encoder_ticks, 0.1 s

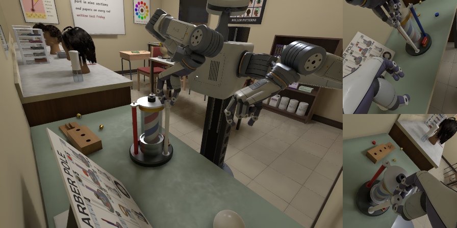R joints 117 -16 -109 62 109 -115 152, 510 75 248, 1 -1 -100, 10 -99 1, 16, tips 14 30 124, 25 61 125, 6 62 125, -10 43 56, -22 42 51. L joints 110 87 -94 123 108 -67 -14, 423 302 224, -1 0 -100, -64 77 1, 41, tips 14 -19 125, 24 -74 125, 6 -74 125, -10 -41 66, -21 -39 60. Torso joints 575. Base. Camera 932 446 470, -69 -58 -44, -66 75 5
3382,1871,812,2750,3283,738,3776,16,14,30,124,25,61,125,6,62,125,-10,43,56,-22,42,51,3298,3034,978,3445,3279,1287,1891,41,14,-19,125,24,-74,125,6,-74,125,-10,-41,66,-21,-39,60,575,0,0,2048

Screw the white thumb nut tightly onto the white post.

3371,1907,857,2826,3199,756,3693,3,14,32,124,24,61,125,6,62,124,-10,42,56,-21,41,51,3297,3034,977,3445,3278,1288,1892,41,14,-19,125,24,-75,125,6,-74,125,-10,-41,65,-21,-39,60,575,0,0,2048
